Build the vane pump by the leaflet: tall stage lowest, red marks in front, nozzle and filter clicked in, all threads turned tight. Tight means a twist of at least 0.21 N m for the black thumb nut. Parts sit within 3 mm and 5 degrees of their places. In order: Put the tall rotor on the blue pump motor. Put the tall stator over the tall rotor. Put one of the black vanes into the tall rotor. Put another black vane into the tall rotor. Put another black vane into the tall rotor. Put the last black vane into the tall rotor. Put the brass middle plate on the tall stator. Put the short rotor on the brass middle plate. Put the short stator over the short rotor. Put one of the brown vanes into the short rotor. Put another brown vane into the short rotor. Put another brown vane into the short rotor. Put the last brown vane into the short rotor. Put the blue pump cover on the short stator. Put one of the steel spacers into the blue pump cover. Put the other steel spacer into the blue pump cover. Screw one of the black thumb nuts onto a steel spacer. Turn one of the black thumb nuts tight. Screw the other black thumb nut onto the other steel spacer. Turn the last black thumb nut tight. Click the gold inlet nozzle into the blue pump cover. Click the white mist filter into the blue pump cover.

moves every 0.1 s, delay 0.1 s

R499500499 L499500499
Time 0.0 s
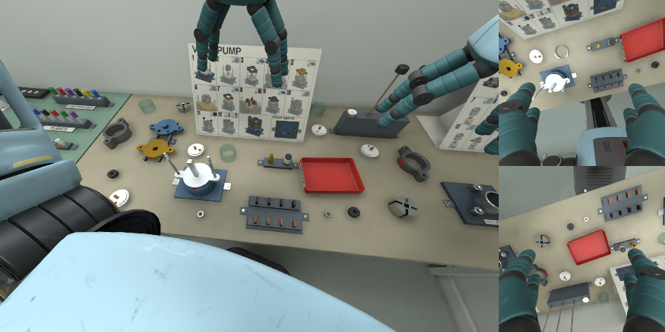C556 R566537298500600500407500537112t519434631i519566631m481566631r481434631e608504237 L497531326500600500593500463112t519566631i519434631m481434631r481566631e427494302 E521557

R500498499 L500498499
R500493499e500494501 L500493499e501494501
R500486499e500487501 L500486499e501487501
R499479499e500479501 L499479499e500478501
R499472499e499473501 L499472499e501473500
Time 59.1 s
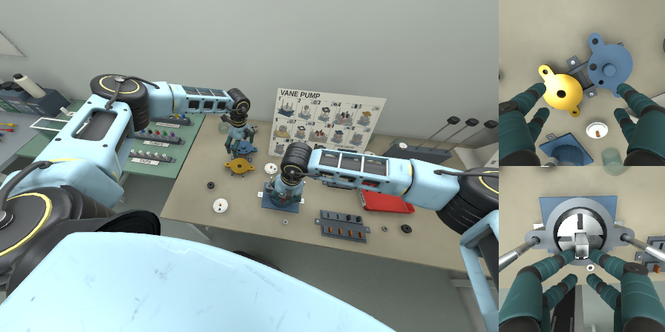C556 R532634311504600500598496481016t519484631i519516631m481514630r481485630e593558274 L491636370500600500563500577088t519552631i519448631m481447631r481553631e434552328 E521557

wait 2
Rm500501500
R500499499
R500492499
R500483499
R500473499
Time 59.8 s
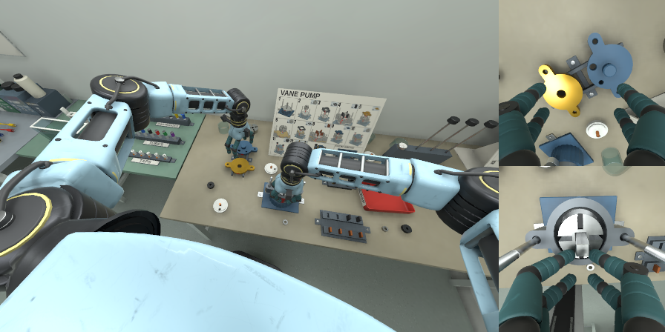C556 R531633311504600500598496482016t519484631i519516631m481515631r481485631e593558274 L491636370500600500563500577088t519552631i519448631m481447631r481553631e434552328 E521557

R502465498
R510459496
R520455493
R537461488499500501500
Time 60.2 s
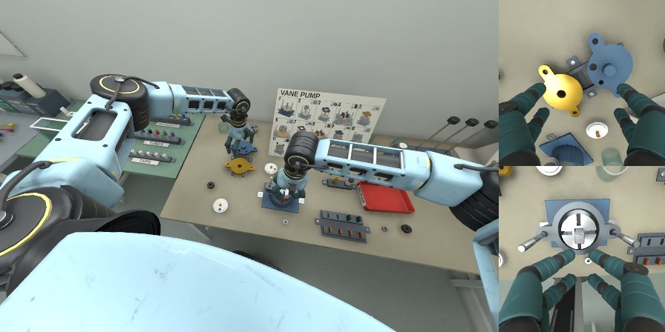C556 R533623311504600500598496481016t519484631i519516631m481516631r481485631e595554274 L491636370500600500563500577088t519552631i519448631m481447631r481553631e434552328 E521557

R551471484
R563486480499499501500
R568497479
R569509478500499501500
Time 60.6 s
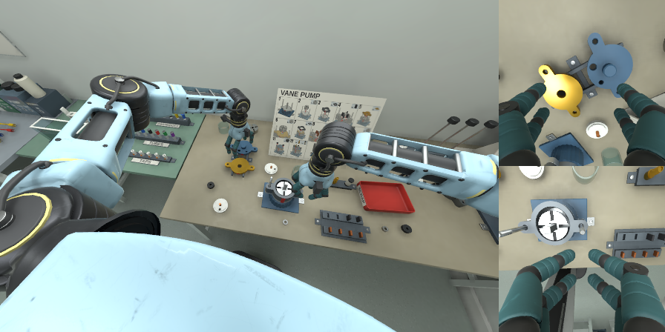C556 R547615307503600500598497482016t519484631i519516631m481516631r481485631e606549265 L491636370500600500563500577088t519552631i519448631m481447631r481553631e434552328 E521557

R567519479
R563530480
R560538481499500501500
R556544482
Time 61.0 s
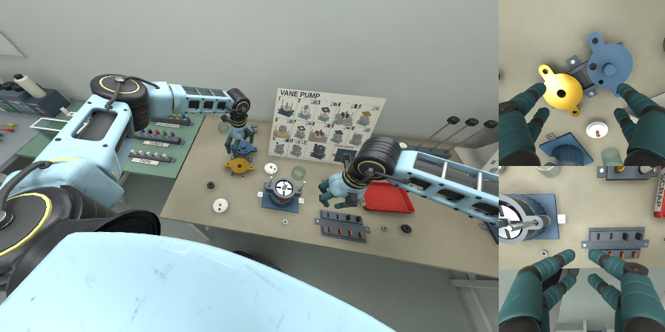C556 R567620301502600500598499482016t519484631i519516631m481516631r481485631e617550249 L491636371500600500563500577088t519552631i519448631m481447631r481553631e433552328 E521557

R554548483e512510465
R551550483500499500500
R549551483
R542549486500499500500
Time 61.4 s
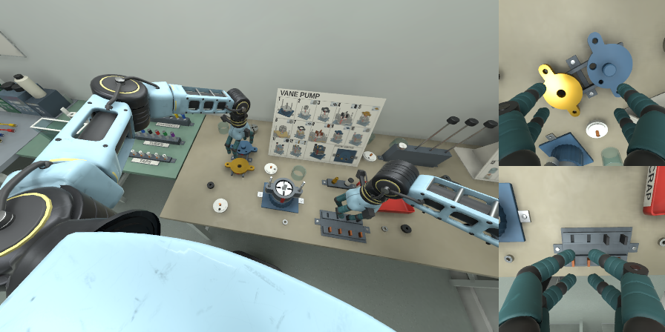C556 R583635296500600499598500483016t519484631i519516631m481516631r481485631e622553237 L491636371500600500563500577088t519552631i519448631m481447631r481553631e433552328 E521557

R533546488
R521538492
R511529495501500500500
R504518498
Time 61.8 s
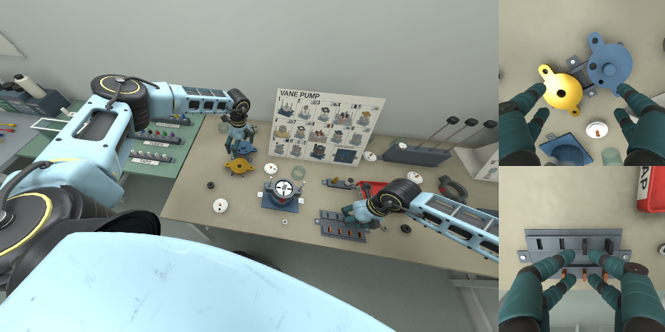C556 R593649293500600499599500483016t519484631i519516631m481516631r481485631e622557233 L491637371500600500563500577088t519552631i519448631m481447631r481553631e433552328 E521557

R501510499
hold
hold
hold
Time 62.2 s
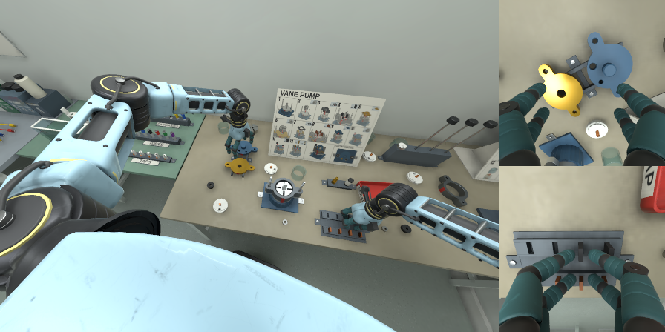C556 R594652293500600500599500483016t519484631i519516631m481516631r481485631e622559233 L491637371500600500563500577088t519552631i519448631m481447631r481553631e433552328 E521557

R499499499
hold
R498499500
R498499501
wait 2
R499499500
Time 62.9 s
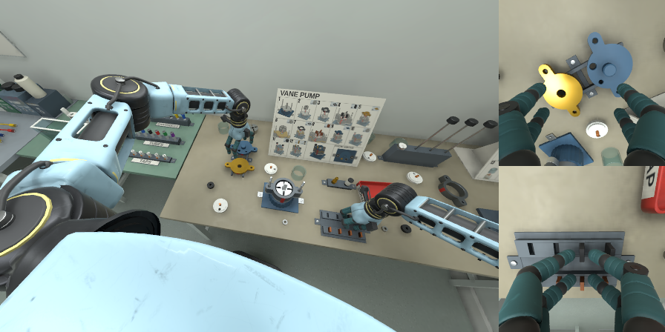C556 R594652293500600500599500483016t519484631i519516631m481516631r481485631e622559233 L491637371500600500563500577088t519552631i519448631m481447631r481553631e433552328 E521557

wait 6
R499499500t500504500i500495500m500496500r500504500
hold
Rt500504500
Rt500504500i500495500m500496500r500504500
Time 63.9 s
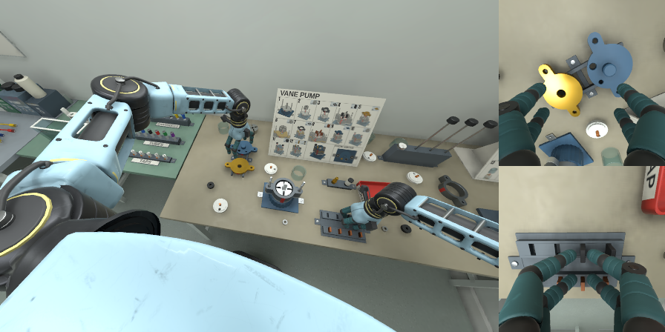C556 R593652294500600500599500483010t519487631i519513631m481513631r481487631e622559233 L491637371500600500563500577088t519552631i519448631m481447631r481553631e433552328 E521557

Rt500504500i500495500m500496500
Rt500504500r500504500
Rt500499500i500501500m500496500r500504500
Ri500501500m500496501
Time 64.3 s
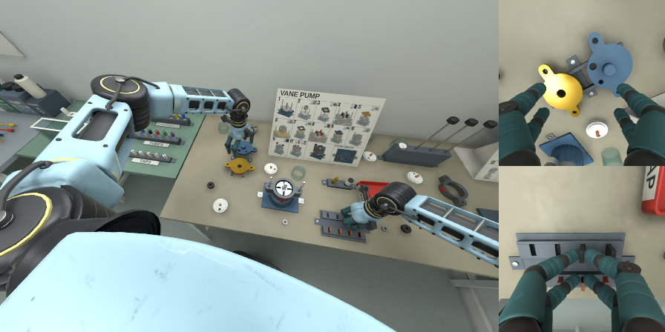C556 R593652294500600500599500483003t519490631i519510632m481509631r481490631e622559234 L491637371500600500563500577088t519552631i519448631m481447631r481553631e433552328 E521557

Rr500504501
Rt500503499i500495498m500498499r500502499
Rt500509497i500486494m500490494r500511495
Rt500515494i500478489m500481489r500519489
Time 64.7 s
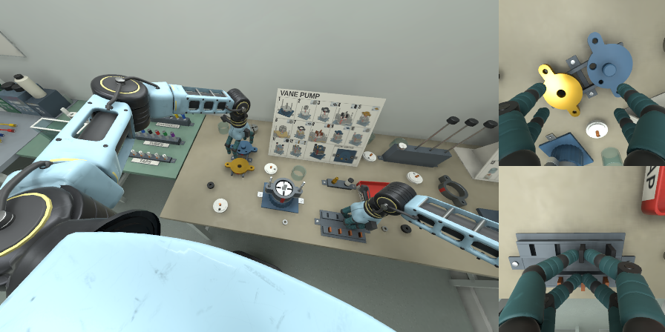C556 R593652294500600500599500483004t519490631i519510631m481507631r481493631e622559234 L491637371500600500563500577088t519552631i519448631m481447631r481553631e433552328 E521557

R499498499t500516493i500476487m500478487r500522487
R499494499
R499489499t500514493
R499484499
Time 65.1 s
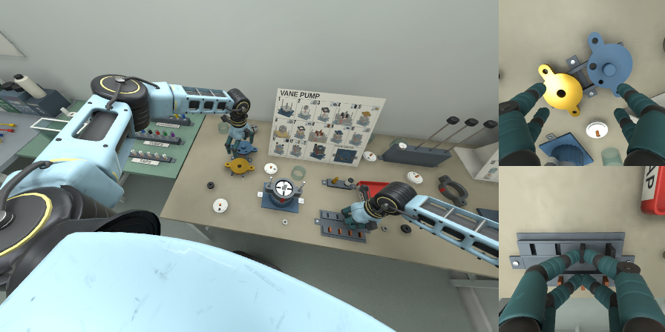C556 R593651294500600500599500483000t519492630i519508631m481505630r481495630e622559233 L491637371500600500563500577088t519552631i519448631m481447631r481553631e433552328 E521557

R497477500500497500500
R494467501500492500500
R487456504500486500500
R480445507500478500500e501480506
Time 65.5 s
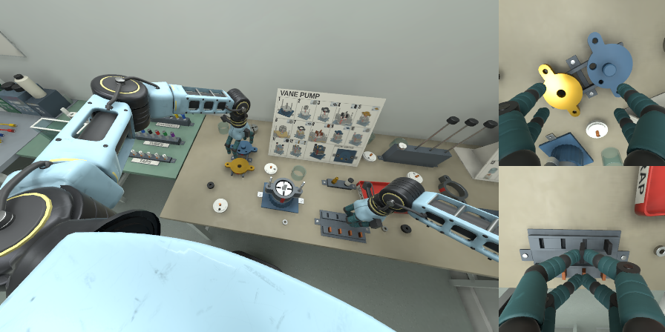C556 R592644294500600500599500487000t519492630i519508631m481505630r481495630e623557232 L491637371500600500563500577088t519552631i519448631m481447631r481553631e433552328 E521557

R473438510500472500500
R468434511499466499500
R464434513499463499500
R460436515499460500500
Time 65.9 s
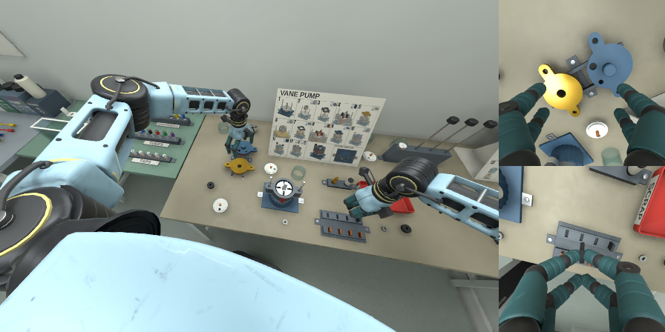C556 R585626297500600500599500516000t519492630i519508631m481505630r481495630e623551233 L491636371500600500563500577088t519552631i519448631m481447631r481553631e433552328 E521557

R454443517499458500500
R446454520499457500500
R439468523500456500500
R433483525500457500500e468493558
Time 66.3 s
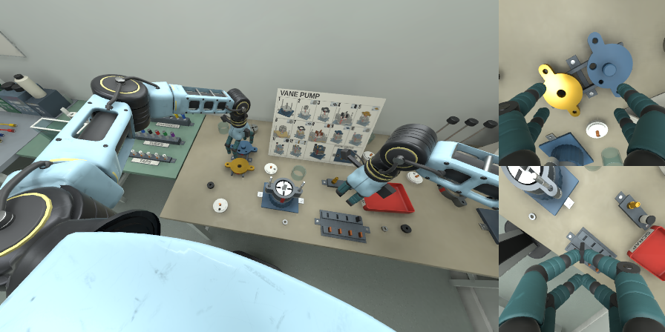C556 R571609303501600500583500556000t519492630i519508631m481505630r481495630e620545243 L491636371500600500563500577088t519552631i519448631m481447631r481553631e433552328 E521557

R430496526500458501500e463497558
R429507526500460501500e456502558
R431517525500462501500
R433527524500465501500
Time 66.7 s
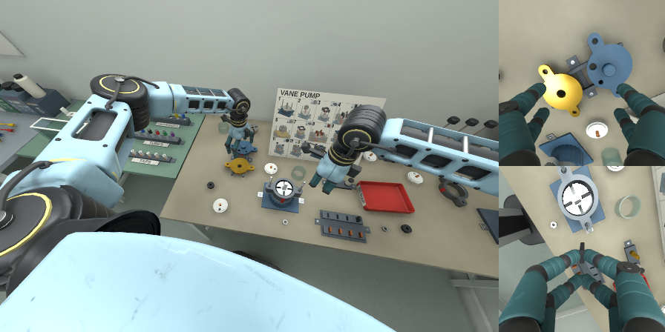C556 R551608311501600499551500586000t519492630i519508631m481505630r481495630e610543260 L491636370500600500563500577088t519552631i519448631m481447631r481553631e434552328 E521557

R442534521501470501500
R457540516501477501500
R473541510501484501500
R487539504
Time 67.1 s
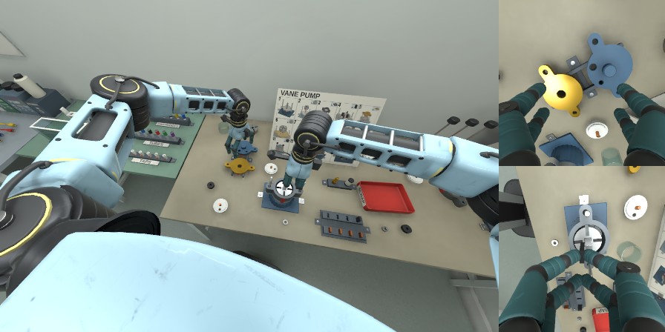C556 R534618317501600499523501597000t519492630i519508631m481505630r481495630e596548273 L491636370500600500563500577088t519552631i519448631m481447631r481553631e434552328 E521557

R495532501
R499521499
hold
R501504499501500500500
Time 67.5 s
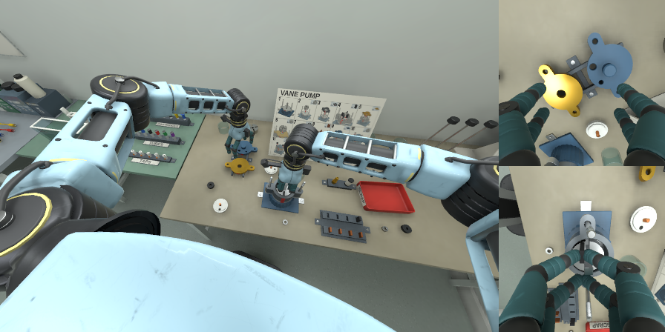C556 R531627319500600499517501598000t519492630i519508631m481505630r481495630e592553276 L491636370500600500564500577088t519552631i519448631m481447631r481553631e434552328 E521557

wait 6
R501500498
hold
hold
hold
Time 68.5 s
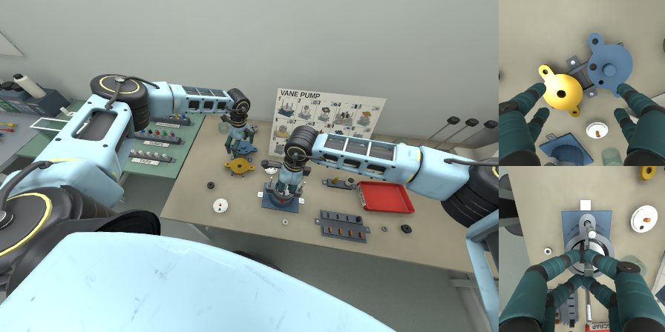C556 R532628318500600500517500598000t519492630i519508631m481505630r481495630e592554276 L491636370500600500563500577088t519552631i519448631m481447631r481553631e434552328 E521557

R501502503499500500500
R502504506499500499500
R502506506
R502507504
R501507501
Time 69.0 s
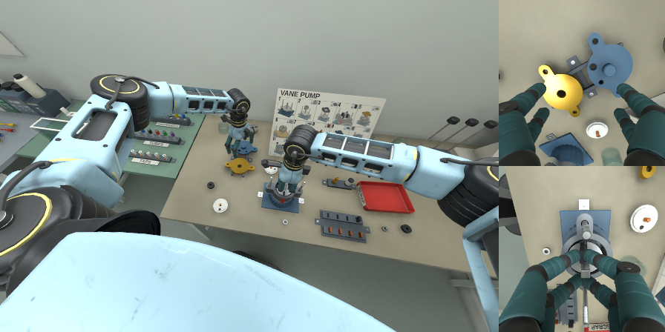C556 R532629320501600499517501598000t519492630i519508631m481505630r481495630e591554276 L491636370500600500563500577088t519552631i519448631m481447631r481553631e434552328 E521557

R501508500
R501509499
R501510499
R501510498
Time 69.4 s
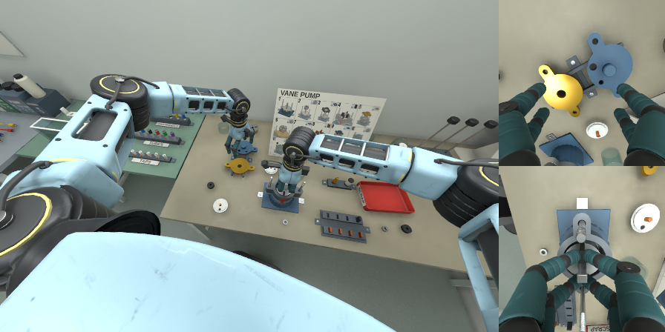C556 R532631321501600499517501598000t519492630i519508631m481505630r481495630e590555276 L491636370500600500563500577088t519552631i519448631m481447631r481553631e434552328 E521557

R501508498
hold
R501502499
hold
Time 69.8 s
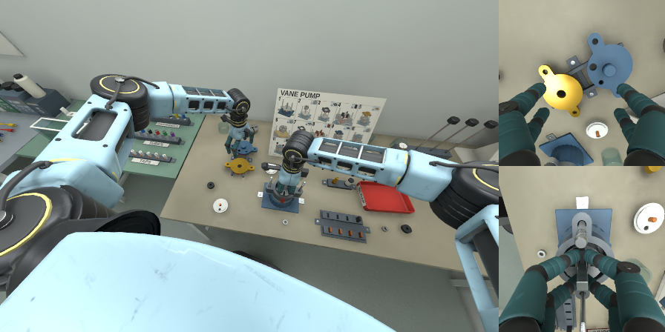C556 R533634320501600499517501598000t519492630i519508631m481505630r481495630e590557276 L491636370500600500563500577088t519552631i519448631m481447631r481553631e434552328 E521557

hold
hold
Rt500507497i500487495m500489495r500511495
Rt500501500i500501500m500501500r500501500
Rt500498500i500502500m500502500r500498500
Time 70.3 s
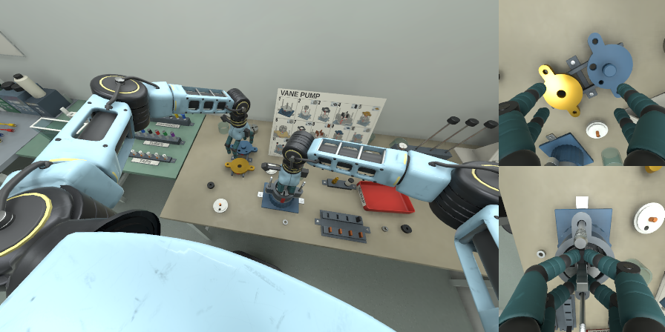C556 R533634320501600499517501598000t519492630i519509631m481505630r481495630e590557276 L491636370500600500563500577088t519552631i519448631m481447631r481553631e434552328 E521557

Rt500496500i500504500m500504500r500496500
Rt500493500i500505499m500506500r500493500
Rt500493500m500507500r500493500
Rt500496500r500494500
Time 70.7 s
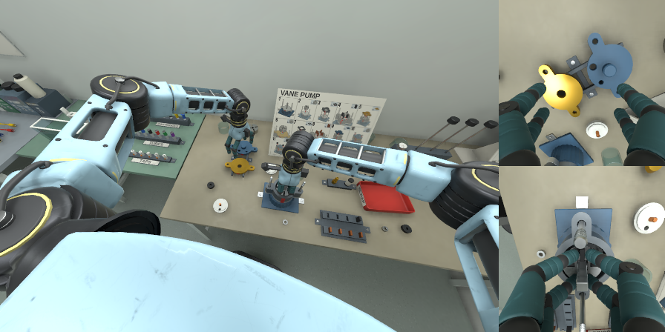C556 R533634320501600499517501598008t519488631i519513631m481509630r481491630e590557276 L491636370500600500563500577088t519552631i519448631m481447631r481553631e434552328 E521557

hold
hold
hold
hold
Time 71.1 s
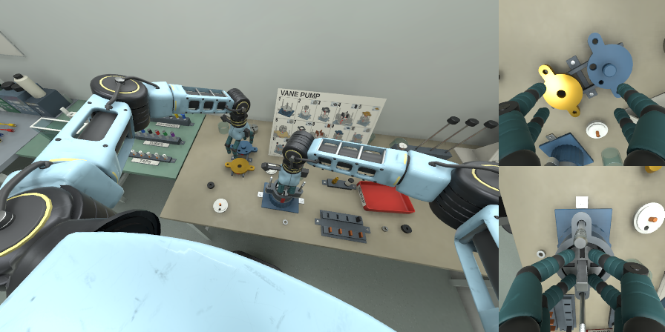C556 R533634320501600499517501598016t519484631i519516631m481515631r481485631e590557276 L491636370500600500563500577088t519552631i519448631m481447631r481553631e434552328 E521557

R500491498
R500482498
R500471499
R501464499500502500500
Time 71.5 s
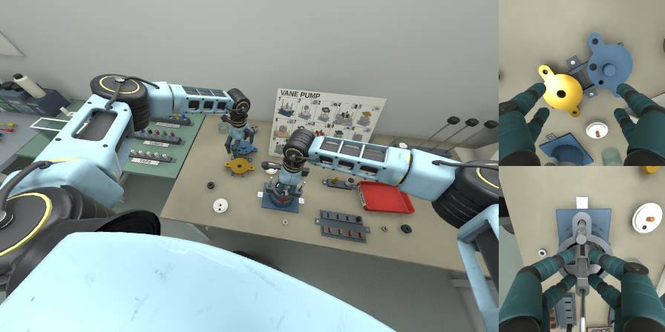C556 R533632320501600499517501598016t519484631i519516631m481515631r481485631e591556276 L491636370500600500563500577088t519552631i519448631m481447631r481553631e434552328 E521557

R505454497500507500500
R512448494499514500500
R527452488500522500500
R542464482500527500500
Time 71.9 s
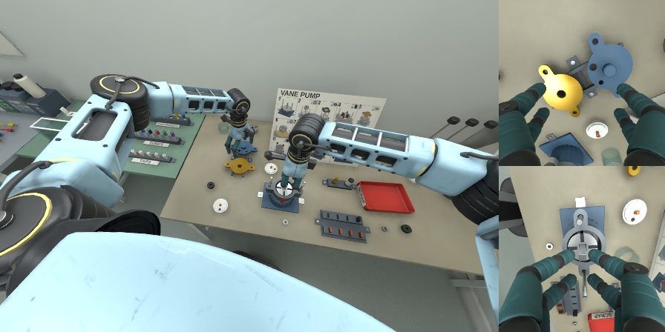C556 R534618320501600499525501597016t519484631i519516631m481515631r481485631e593550275 L491636370500600500563500577088t519552631i519448631m481447631r481553631e434552328 E521557

R556484476500532500500
R563501474500535500500
R564517472499538500500
R563527473499539499500e536506456
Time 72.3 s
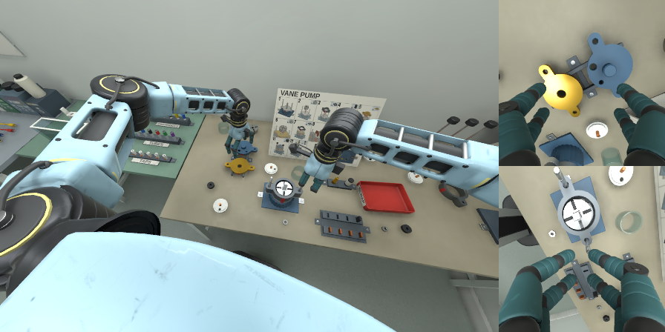C556 R550613314500600499555500584016t519484631i519516631m481515631r481485631e605546266 L491636370500600500563500577088t519552631i519448631m481447631r481553631e434552328 E521557

R561533473499540499500
R560536474500540499500
R559537474500541499500
R559538474500540499500
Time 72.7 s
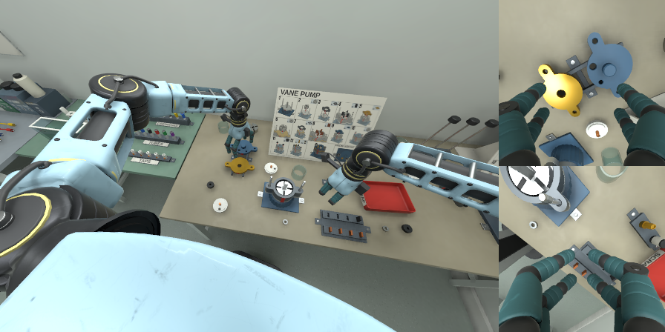C556 R568622306500600499584501554016t519484631i519516631m481515631r481485631e616548252 L491635370500600500564500577088t519552631i519448631m481447631r481553631e433551328 E521557

R559538474500539499500
R559539474501537499500
R558539474501535500500
R556540475501532500500
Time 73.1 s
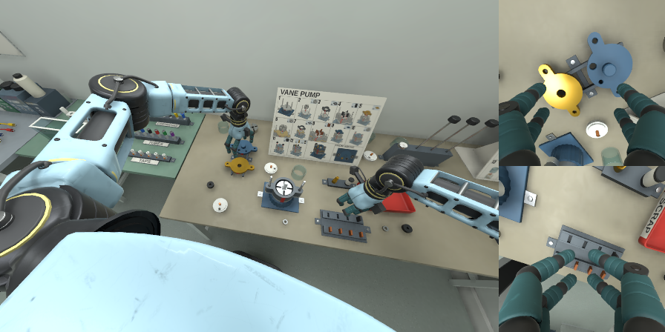C556 R586633299500600499599500516016t519484631i519516631m481515631r481485631e622552238 L491635371500600500563500577088t519552631i519448631m481447631r481553631e433551328 E521557

R548539479501527499500
R538538483500521499500e501507487
R524533489500514499500
R512527493
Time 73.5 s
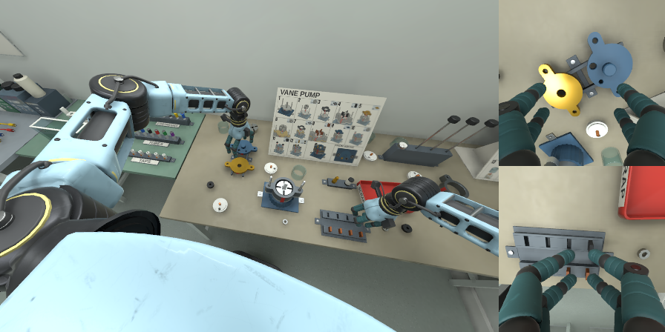C556 R600646293500600499599500488016t519484631i519516631m481515631r481485631e623555229 L490636371500600500563500577088t519552631i519448631m481447631r481553631e433552328 E521557

R504517497
hold
R500503499
hold
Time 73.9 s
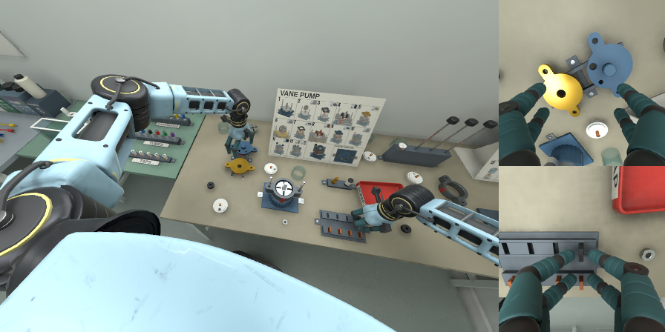C556 R603652292500600499599500484016t519484631i519516631m481515631r481485631e623557229 L491637371500600500563500577088t519552631i519448631m481447631r481553631e433552328 E521557

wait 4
R498499500
hold
R498499500
hold
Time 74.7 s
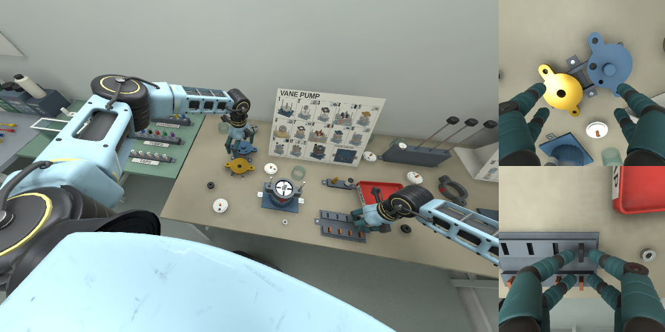C556 R603652292500600499599500484016t519484631i519516631m481515631r481485631e623558230 L491637371500600500563500577088t519552631i519448631m481447631r481553631e433552328 E521557

hold
Rt500504500i500496500m500496500r500504500
hold
hold
Rt500504500i500496500m500496500r500504500
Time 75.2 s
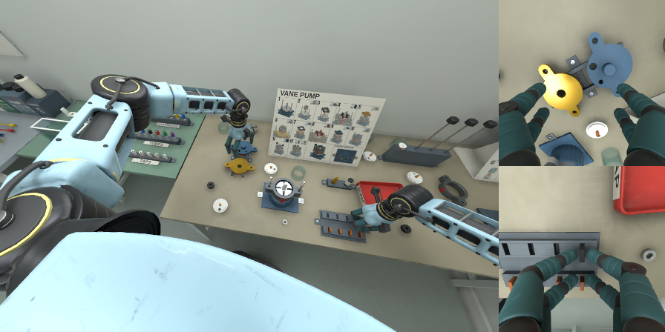C556 R602652292500600499599500484010t519487631i519513631m481512631r481488631e623558230 L491637371500600500563500577088t519552631i519448631m481447631r481553631e433552328 E521557

Rt500504500i500496500m500496500r500504500
Ri500496500
Rt500504500i500496500m500496500r500504500
Rt500499500i500501500m500496500r500504500
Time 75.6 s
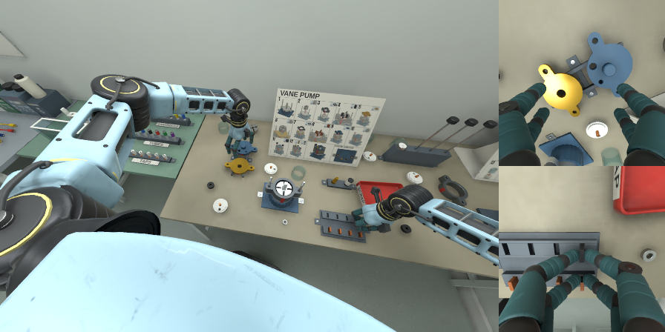C556 R602652292500600499599500484004t519491631i519510631m481508631r481492631e623558230 L491637371500600500563500577088t519552631i519448631m481447631r481553631e433552328 E521557

hold
Rt500505498i500490496m500493497r500507497
Rt500512494i500481491m500484491r500515491
Rt500517492i500475487m500478487r500522487
R499498499
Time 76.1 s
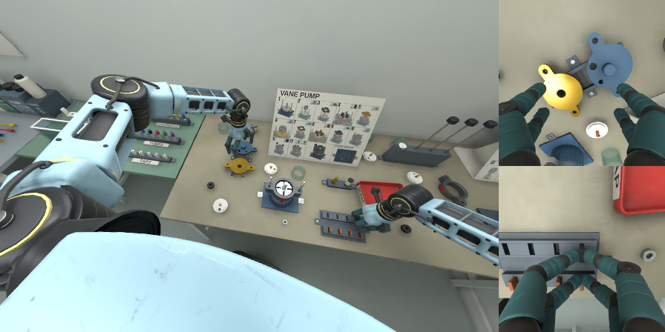C556 R602652292500600499599500484001t519491630i519508631m481506630r481494630e623558230 L491637371500600500563500577088t519552631i519448631m481447631r481553631e433552328 E521557

R499495499t500515493r500520488
R499491499
R499486499
R498481500500501500500
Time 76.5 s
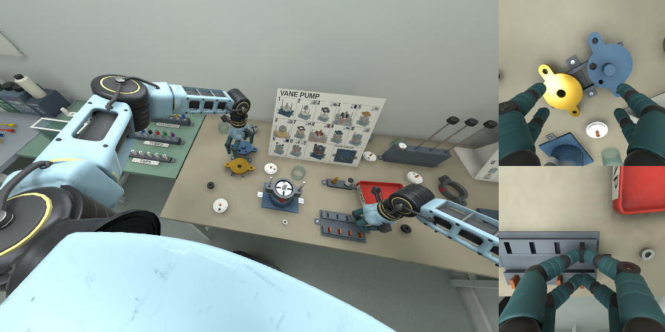C556 R602651292500600500599500484000t519492630i519508630m481505630r481495630e623557229 L491637371500600500563500577088t519552631i519448631m481447631r481553631e433552328 E521557

R490473503500506500500
R480465507500511500500
R465459512500519500500
R453456516500526500500
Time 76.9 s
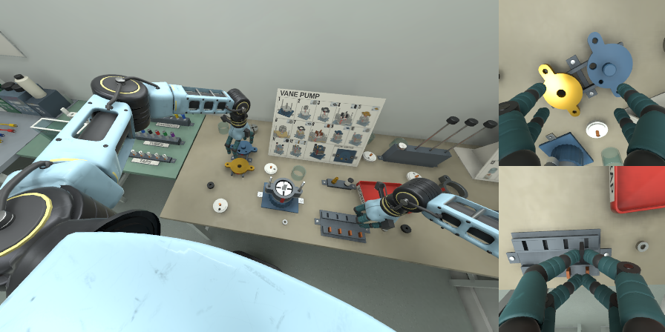C556 R599643293500600500597500477000t519492630i519508630m481505630r481495630e623555228 L491637371500600500563500577088t519552631i519448631m481447631r481553631e433552328 E521557

R444455520500532500500e494490532
R440455521500536500500
R439455522500539500500
R438456522500541500500
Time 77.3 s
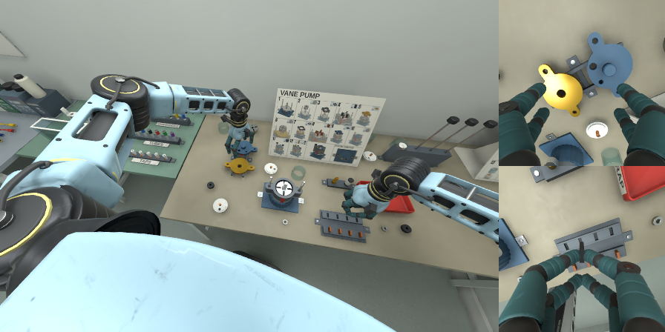C556 R583629299500600500585500448000t519492630i519508630m481505630r481495630e622552235 L491636371500600500563500577088t519552631i519448631m481447631r481553631e433552328 E521557

R438456522500543500500
R437456521500544501500
R436458522500544501500
R435462522500543501500
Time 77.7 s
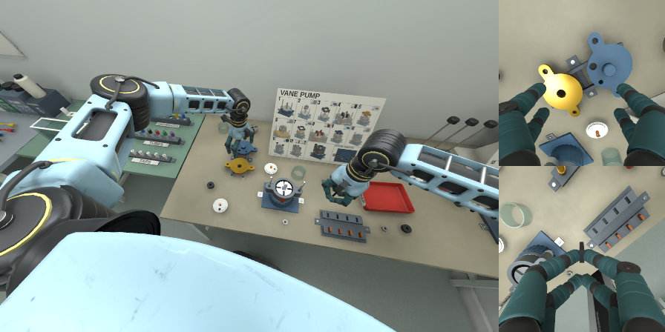C556 R565616306500600500555500416000t519492630i519508630m481505630r481495630e617550249 L491636370500600500563500577088t519552631i519448631m481447631r481553631e433552328 E521557

R432469523500542501500
R431480524500540500500
R436503522500537501500e455502544
R446525518500534500500
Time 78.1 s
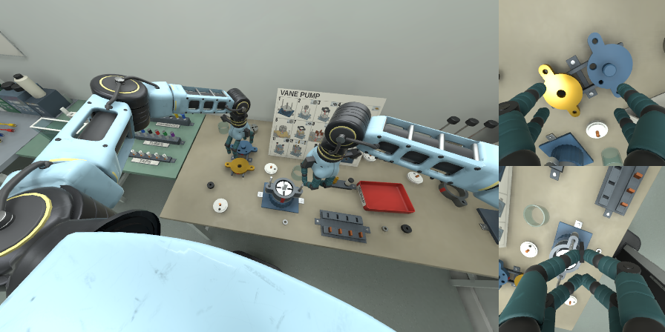C556 R545607314500600500514500401000t519492630i519508630m481505630r481495630e606547265 L491636370500600500563500577088t519552631i519448631m481447631r481553631e433552328 E521557

R463542512500527501500
R479549506501520500500
R491547502
R498540499
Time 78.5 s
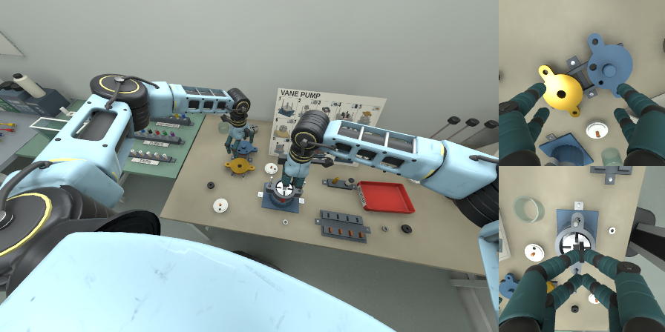C556 R533618318500600499486499401000t519492630i519508630m481505630r481495630e595551274 L491636370500600500564500577088t519552631i519448631m481447631r481553631e434552328 E521557

R500527498501502501500
R501515499
hold
hold
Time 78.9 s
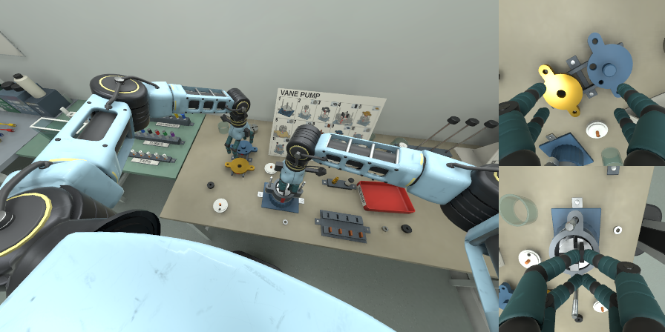C556 R532627318500600500483500401000t519492630i519508630m481505630r481495630e594556274 L491636370500600500563500577088t519552631i519448631m481447631r481553631e434552328 E521557

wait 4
R501499498
R502499498
hold
hold
